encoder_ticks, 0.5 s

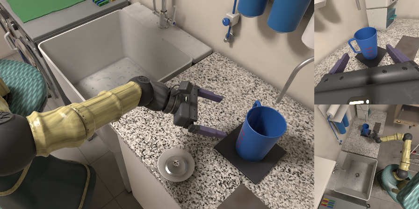R joints 45 72 71 110 21 -56 -75, 735 -10 476, 94 -1 -34, -1 -100 0, 110. Torso joints 695. Camera 611 -413 1005, -7 63 -78, 100 9 -1
2562,2862,2861,3305,2286,1410,1196,110,695

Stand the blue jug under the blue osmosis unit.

2568,2856,2863,3317,2288,1405,1199,110,695
